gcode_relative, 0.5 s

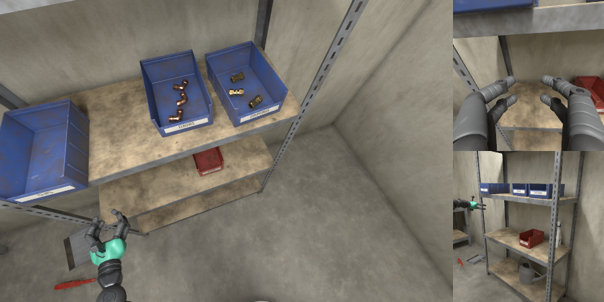R 303 834 380, 64 73 -24, 75 -66 -4, 41, tips 19 -29 146, 18 29 146, -18 28 147, -18 -28 146. Camera 380 419 1097, 41 20 -89, 42 -91 -1

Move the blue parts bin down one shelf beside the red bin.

G91 G1 X0.1 Y0.0 Z51.1 A0.0 B0.0 C0.0 S41.2
